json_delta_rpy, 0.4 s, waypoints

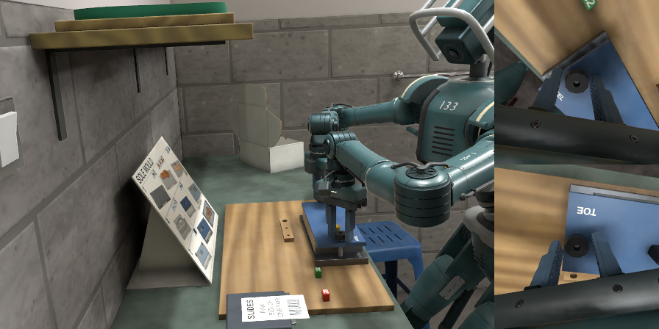R 376 -148 90, 0 0 -100, -35 94 0, 39. L 377 109 90, 0 0 -100, 65 -76 0, 38. Base. Camera 600 1147 547, -1 -97 -26, -100 3 -5

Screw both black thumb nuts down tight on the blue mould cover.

{"right": {"position": {"x": 0.0, "y": 0.0, "z": 0.1}, "rotation": {"roll": 0.0, "pitch": 0.0, "yaw": -19.0}, "grip": 0.20}, "left": {"rotation": {"roll": 0.0, "pitch": 0.0, "yaw": -18.9}, "grip": 0.20}, "base": {"forward": 0.1, "left": 0.0, "turn_left": 0.0}}
